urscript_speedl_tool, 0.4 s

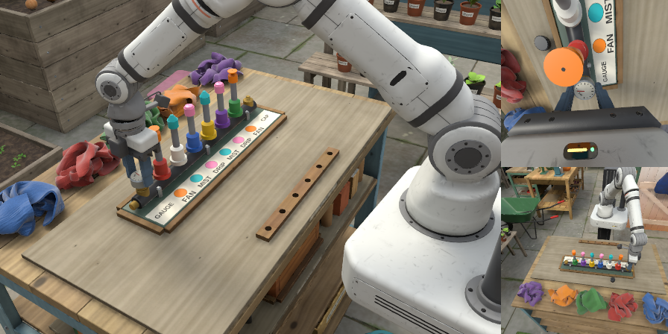R -259 652 837, -1 100 0, 79 0 -61, 40. Base. Camera 752, -2 61 80, 100 4 0

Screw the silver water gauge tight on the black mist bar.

speedl(in_tool([0.000, 0.000, 0.000, -0.01, -0.01, 1.69]), a=5)
rq_move(127)
set_base([0.000, 0.000, 0.000])
